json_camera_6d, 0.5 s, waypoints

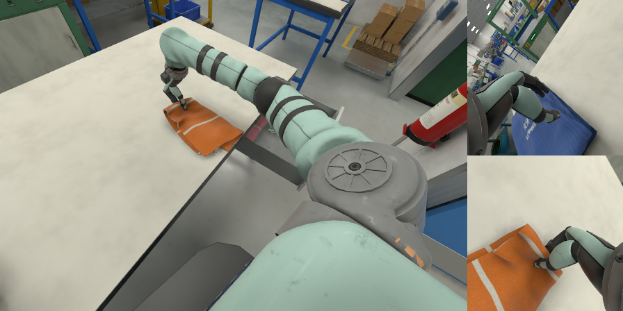R -177 -165 658, 31 73 61, -79 -17 59, 4, tips 12 26 106, 17 42 105, 4 42 106. L -445 125 216, -12 55 83, 67 66 -34, 40, tips 13 -13 104, 18 -65 105, 3 -66 105. Base. Head -43 49. Camera 1306, 13 -55 -83
{"right": {"position": [-0.177, -0.165, 0.658], "rotation": [-0.533, 0.665, -0.524, -0.789, -0.165, 0.592], "gripper": 0.004, "thumb": [0.012, 0.026, 0.106], "index": [0.017, 0.042, 0.105], "middle": [0.004, 0.042, 0.106]}, "left": {"position": [-0.445, 0.125, 0.216], "rotation": [0.733, -0.513, 0.446, 0.669, 0.662, -0.337], "gripper": 0.040, "thumb": [0.013, -0.013, 0.104], "index": [0.018, -0.065, 0.105], "middle": [0.003, -0.066, 0.105]}, "base": [0.000, 0.000, 0.000], "head": [-0.751, 0.851]}

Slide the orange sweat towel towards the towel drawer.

{"right": {"position": [-0.177, -0.169, 0.659], "rotation": [-0.533, 0.667, -0.520, -0.804, -0.209, 0.557], "gripper": 0.048, "thumb": [0.013, 0.008, 0.104], "index": [0.017, 0.070, 0.105], "middle": [0.003, 0.069, 0.106]}, "left": {"position": [-0.445, 0.125, 0.216], "rotation": [0.733, -0.513, 0.447, 0.669, 0.662, -0.337], "gripper": 0.040, "thumb": [0.013, -0.013, 0.105], "index": [0.018, -0.066, 0.106], "middle": [0.003, -0.066, 0.105]}, "base": [0.000, 0.000, 0.000], "head": [-0.749, 0.851]}
